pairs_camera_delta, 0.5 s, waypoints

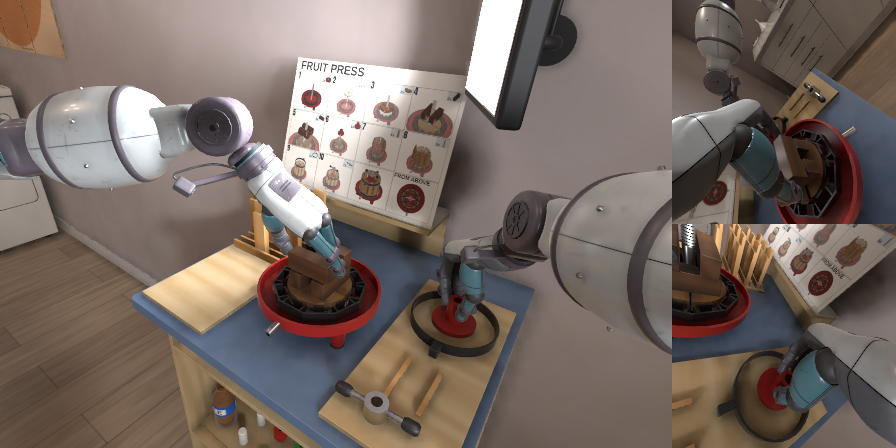R 217 144 679, -5 88 47, -17 -47 86, 22, tips 22 37 152, 30 79 154, 5 80 154. L -42 56 636, 19 69 70, -82 -28 50, 62, tips 21 -2 153, 21 -114 154, 9 -54 91. Base. Camera 489, 5 -88 -47

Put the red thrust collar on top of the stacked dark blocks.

R: position x=-4 y=-14 z=-13 grip=-15 thumb thumb_x=+1 thumb_y=+14 thumb_z=-3 index index_x=-1 index_y=-9 index_z=-2 middle middle_x=+1 middle_y=-5 middle_z=-1 | L: position x=-3 y=-14 z=-6 grip=-1 thumb thumb_x=+0 thumb_y=-1 thumb_z=+0 index index_x=+0 index_y=+2 index_z=+0 middle middle_x=+0 middle_y=+0 middle_z=+1 | base forward=+0 left=+0 turn_left=+0.0
